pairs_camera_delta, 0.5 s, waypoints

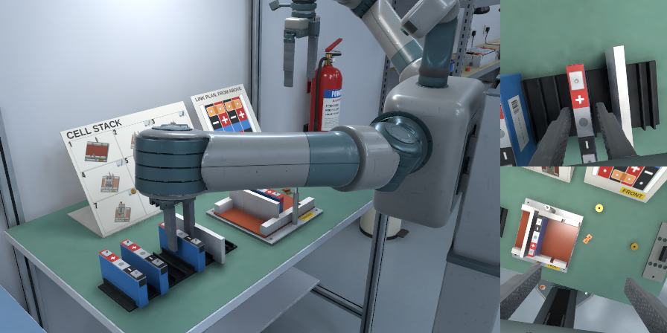R 142 -253 1294, 0 92 40, 54 -33 77, 128. L -167 180 1094, -1 92 40, 67 -29 69, 40. Base. Camera 1510, 1 -92 -40

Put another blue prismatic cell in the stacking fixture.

R: position x=+0 y=+0 z=+0 rotation rx=-0.1 ry=+0.0 rz=+0.0 | L: position x=+0 y=+2 z=+0 rotation rx=+0.1 ry=-0.1 rz=+0.1 grip=-40 | base forward=+0 left=+0 turn_left=+0.0
